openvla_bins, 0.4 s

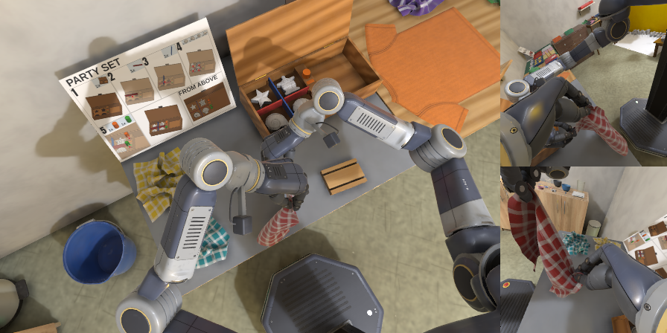R 71 22 809, 4 70 71, -97 20 -14, 0, tips 19 38 125, 25 50 126, 8 47 126, -10 43 56, -22 42 51. L 86 76 645, 22 50 84, -95 31 6, 0, tips 15 -41 125, 24 -51 126, 7 -51 127, -10 -43 56, -22 -42 51. Base. Camera 946, -1 -32 -95

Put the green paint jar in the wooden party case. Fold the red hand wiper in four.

134 119 137 109 135 138 0 127 115 132 131 141 132 129 139 130 128 127 133 128 126 132 128 128 128 128 128 128 0 128 128 128 128 128 128 128 128 128 128 128 128 128 128 128 128 128 128
